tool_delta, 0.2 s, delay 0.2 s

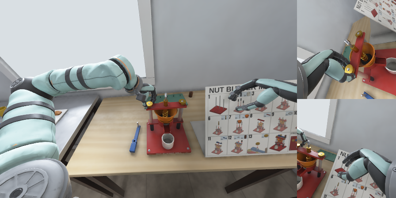R 246 216 223, -46 86 23, 15 -18 97, 26, tips 13 20 105, 20 59 105, 6 59 105. L -20 280 317, 1 100 0, -63 0 -78, 29, tips 13 -18 105, 18 -60 105, 4 -59 105. Base. Head 28 29. Camera 1325, -6 63 78, 100 9 0

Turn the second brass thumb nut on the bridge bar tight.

R500500500500500500499t500500500m500499500 L498500500500500500494t499500500i501503500m500508500 B500500500 E500500
